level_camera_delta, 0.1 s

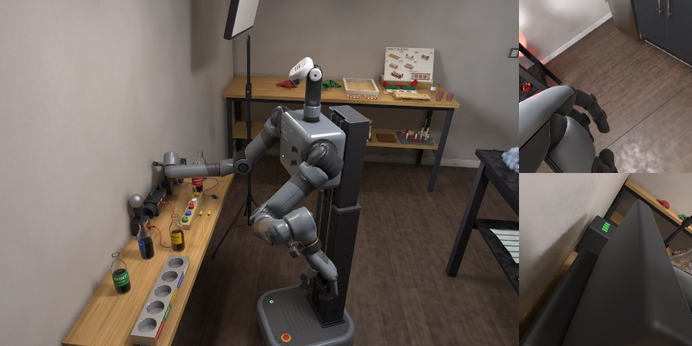R -424 1034 1762, -7 99 7, 23 -5 97, 10, tips 15 35 123, 25 64 125, 6 59 124, -14 43 56. L 163 834 788, -25 96 -11, -95 -22 23, 10, tips 17 -28 108, 26 -65 109, 6 -44 75, -13 -41 67. Base. Camera 1084, 0 49 87, 100 -1 0

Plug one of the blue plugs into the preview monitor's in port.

R491499497500498502490t504521492i499485495m500489495r500500500 L498501499500500500501t500500500i500500500m500500500r500500500 B500500500
